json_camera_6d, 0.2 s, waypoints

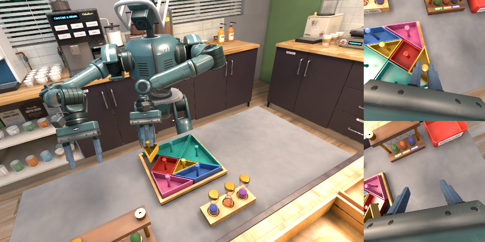R -300 129 593, 21 98 3, -96 22 -19, 70. L -127 84 708, 8 100 -1, -100 8 2, 15. Base. Camera 561, -8 -84 -54
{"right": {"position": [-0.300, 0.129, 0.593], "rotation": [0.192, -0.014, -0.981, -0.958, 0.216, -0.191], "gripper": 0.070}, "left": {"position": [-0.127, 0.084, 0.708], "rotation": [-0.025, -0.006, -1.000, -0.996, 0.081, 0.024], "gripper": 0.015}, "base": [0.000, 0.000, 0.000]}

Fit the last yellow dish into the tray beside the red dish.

{"right": {"position": [-0.299, 0.130, 0.593], "rotation": [0.193, -0.014, -0.981, -0.958, 0.216, -0.191], "gripper": 0.070}, "left": {"position": [-0.135, 0.101, 0.720], "rotation": [-0.036, -0.007, -0.999, -0.996, 0.076, 0.036], "gripper": 0.000}, "base": [0.000, 0.000, 0.000]}
